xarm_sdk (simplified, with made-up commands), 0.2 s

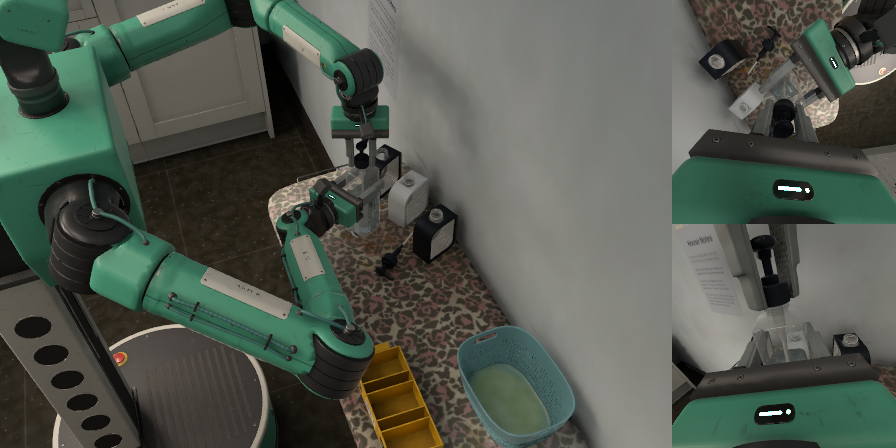R 600 -29 917, 90 44 0, 44 -90 0, 56. L 587 -36 980, -1 -1 -100, -92 40 0, 31. Base. Camera 235 -1018 1882, 19 67 -72, 94 -34 -6
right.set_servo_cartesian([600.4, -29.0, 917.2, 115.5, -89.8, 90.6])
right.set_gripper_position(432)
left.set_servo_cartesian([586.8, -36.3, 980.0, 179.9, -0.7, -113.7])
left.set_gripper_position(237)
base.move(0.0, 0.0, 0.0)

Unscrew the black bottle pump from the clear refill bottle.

right.set_servo_cartesian([599.6, -29.2, 917.7, 71.2, -89.5, 134.9])
right.set_gripper_position(384)
left.set_servo_cartesian([587.3, -36.3, 980.0, 179.4, -0.4, -91.9])
left.set_gripper_position(546)
base.move(0.1, 0.0, 0.0)
